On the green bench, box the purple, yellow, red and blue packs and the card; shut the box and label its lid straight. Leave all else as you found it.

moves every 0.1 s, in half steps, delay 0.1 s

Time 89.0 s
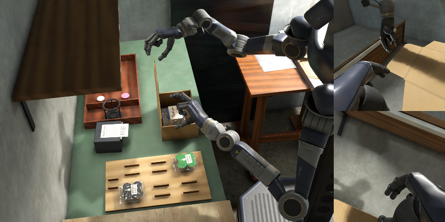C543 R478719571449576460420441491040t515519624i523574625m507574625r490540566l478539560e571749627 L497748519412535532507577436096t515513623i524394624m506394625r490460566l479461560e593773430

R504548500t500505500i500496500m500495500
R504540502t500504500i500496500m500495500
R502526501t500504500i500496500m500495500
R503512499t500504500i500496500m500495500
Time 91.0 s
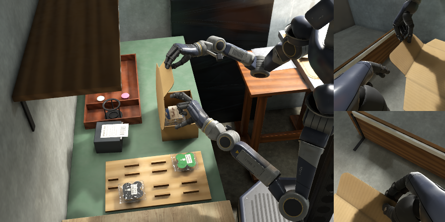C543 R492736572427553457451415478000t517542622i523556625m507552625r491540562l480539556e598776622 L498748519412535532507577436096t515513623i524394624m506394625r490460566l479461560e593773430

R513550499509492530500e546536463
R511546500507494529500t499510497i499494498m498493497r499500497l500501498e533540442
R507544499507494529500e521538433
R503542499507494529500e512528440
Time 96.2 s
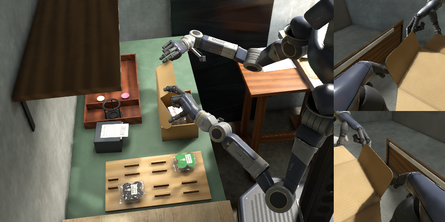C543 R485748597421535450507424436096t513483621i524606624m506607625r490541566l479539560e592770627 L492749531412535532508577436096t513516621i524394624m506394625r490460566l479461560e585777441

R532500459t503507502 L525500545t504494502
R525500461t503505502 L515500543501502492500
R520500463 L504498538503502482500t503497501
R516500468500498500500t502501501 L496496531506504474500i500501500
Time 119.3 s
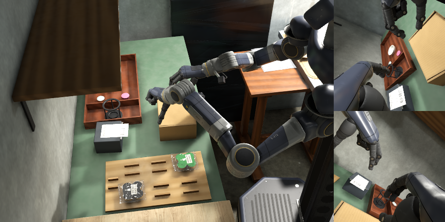C543 R498755559445583491417445496030t515524624i524569625m506569625r490540566l478539559e586769623 L479750523457590497528510405096t515512623i524394624m506394625r490460566l479461560e550731443

R428504466505506509500e448480468 L537434427498474521500
R424526464507506509500e457488463 L535438430496476520500
R421540465507504509500e466494458 L533444436496478520500
R419546464505504509500e467496454 L524458452498484514500
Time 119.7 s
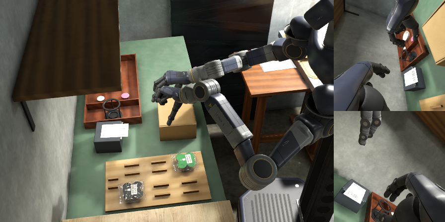C543 R479758550440580497420440497030t515524624i524569625m506569625r490540566l478539559e571763614 L487734505442580485545516412096t515512623i524394624m506394625r490460566l479461560e560726426

R421546465505506509500e465494449 L517472470499490508500
R421546465505506509500e465492444 L508486486498494504500
R421548465505504509500e466488440 L503494497
R425546467506504507500e467484439
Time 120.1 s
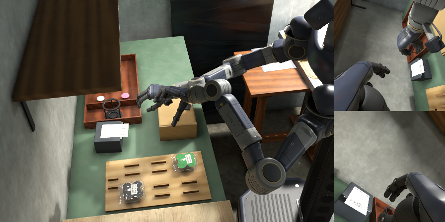C543 R463766543437577502423437498030t515524624i524569625m506569625r490540566l478539559e565761605 L489730501440578482548517414096t515512623i524394624m506394625r490460566l479461560e563725423

R432542470506504507500e470482438
R449530477504502506500
R469520487502502505500
R486510496
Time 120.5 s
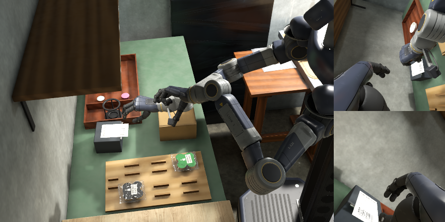C543 R448774537433574507425433498030t515524624i524569625m506569625r490540566l478539559e558757590 L489730501440578482549517414096t515512623i524394624m506394625r490460566l479461560e563725423

hold
hold
R503502503
hold
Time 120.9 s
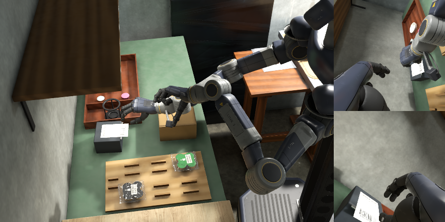C543 R448775536433574507426433498030t515524624i524569625m506569625r490540566l478539559e558757590 L489730501440578482548517414096t515512623i524394624m506394625r490460566l479461560e563725423

hold
R503500503
R502500505 L503500503
hold
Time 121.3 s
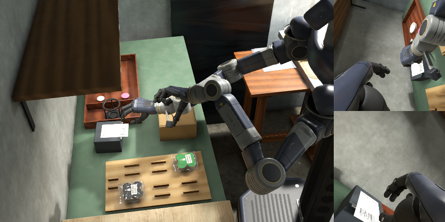C543 R448775537433574507426433498030t515524624i524569625m506569625r490540566l478539559e558757590 L489730501440578482548517414096t515512623i524394624m506394625r490460566l479461560e563725423

hold
L501498503
hold
R502504501
R500514500
R497530501
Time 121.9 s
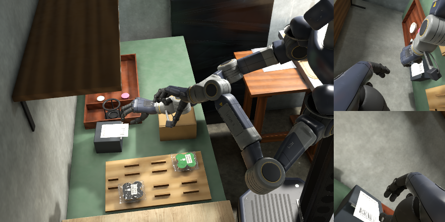C543 R448776537433574507426433498030t515524624i524569625m506569625r490540566l478539559e558757590 L489731501440578482548517414096t515512623i524394624m506394625r490460566l479461560e562725424

R496542500
R494544500
R494538500
R489528500
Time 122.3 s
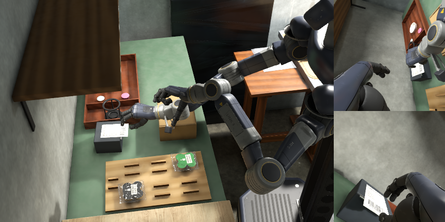C543 R446784537433574507426433498030t515524624i524569625m506569625r490540566l478539559e559759587 L489731501440578482548517414096t515512623i524394624m506394625r490460566l479461560e562725424

R485518500
R484508502
R488502502
R493498501
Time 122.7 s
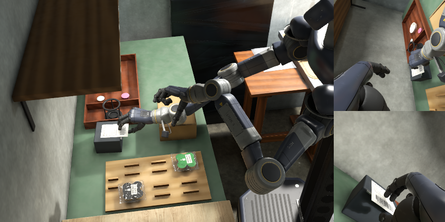C543 R442789537433574507426433498030t515524624i524569625m506569625r490540566l478539559e558758583 L489731501440578482548517414096t515512623i524394624m506394625r490460566l479461560e562725424

hold
hold
hold
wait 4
R502494501t500506500i500496500m500495500
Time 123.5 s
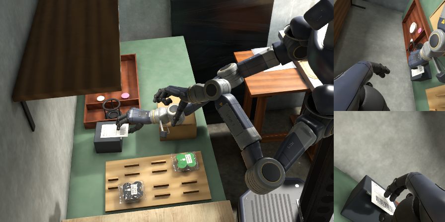C543 R441789537433574507426433498030t515524624i524569625m506569625r490540566l478539559e557757582 L489731501440578482548517414096t515512623i524394624m506394625r490460566l479461560e562725424

R502490501501500503500
R504488502t500505500i500495500m500495500
R504490502501500503500t500505500i500495500m500495500
R504490502498500504500t500504500i500495500m500495500
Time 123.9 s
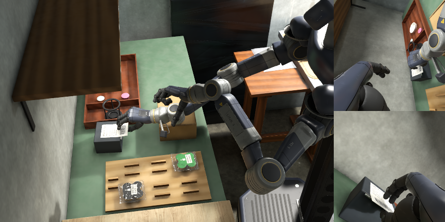C543 R441787537432573508427432498017t515531625i524564625m506563625r490540566l478539559e557757582 L489731501440578482548517414096t515512623i524394624m506394625r490460566l479461560e562725424

R502490501t500505500i500495500m500495500
R501490503501500503500t500505500i500495500m500495500
R502490501500500504500t500505500i500495500m500495500
R504490502t500505500i500495500m500495500
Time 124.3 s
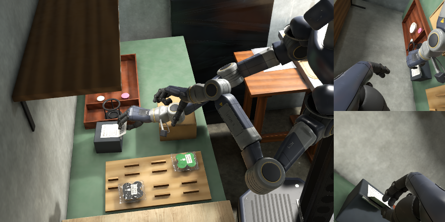C543 R441786537430571507428430498006t515536625i524558625m506557625r490540566l478539559e557757582 L489731501440578482548517414096t515512623i524394624m506394625r490460566l479461560e562725424

R504490502499500502500t500505500i500495500m500495500
R504486502500500506500t500505500i500495500m500496500
R504480502500500511500t500506498i499498499m500497498
R504470502500500515500t501511496i499496498m499495497r500500497l501500498e498494506
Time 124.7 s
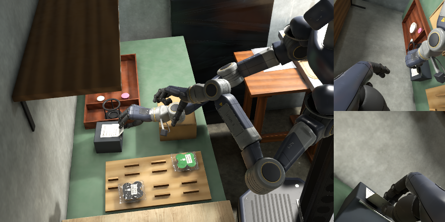C543 R441783537428569507431428498000t515539625i524553626m506553626r490540566l478539559e558757583 L489731501440578482548517414096t515512623i524394624m506394625r490460566l479461560e562725424

R504456502500500520500t501515494i498494497m499493496e496492509
R506440502498498525500r500500497l501500497e497494512
R509432504497500527500i498493497m500492496r500500497e500496515
R524438510499500523500l501500498
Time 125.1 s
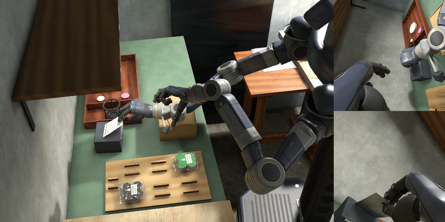C543 R441772537418557506443418498000t515542624i523553625m506552625r490540563l479539557e557756586 L489730501440578482548517414096t515512623i524394624m506394625r490460566l479461560e562724424

R542450519501498518500r500500497l500500498
R564470533500498511500
R586486542i499493498r500501497l500501498
R597496549499498502500e564548574
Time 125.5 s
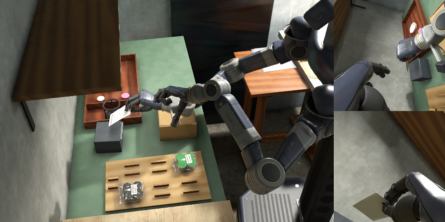C543 R452763542412547505453412498000t515541624i523553625m507552625r490540559l479539554e562761596 L489731501440578482548517414096t515512623i524394624m506394625r490460566l479461560e562725424

R599500550t501514495r500501498l500501498e573544569
R599502548500498500500e581544560
R600502546501496498500e589542552
R599502548m498494497r500501499l500501499e596538546
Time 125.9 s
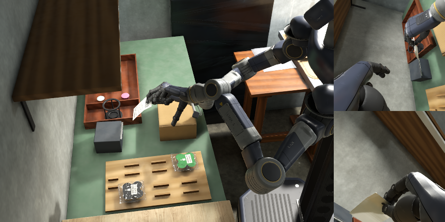C543 R473763552412547504453412497000t515541624i523552625m507552625r490541557l478541552e578771611 L489730501440578482548517414096t515512623i524394624m506394625r490460566l479461560e562725424

R597500547500498500500e601534540
R595500544500498500500e601526533
R587500541r499501499e596516529
R567500532501498498500
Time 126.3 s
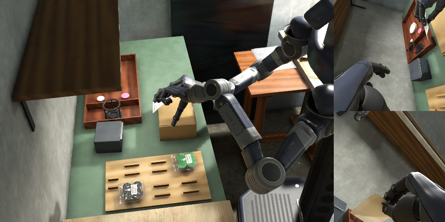C543 R494762562411546502454411497000t515541624i523552625m505552625r490542556l478542551e600778620 L489730501440578482548517414096t515512623i524394624m506394625r490460566l479461560e562725424

R544502520
R522504509
hold
hold
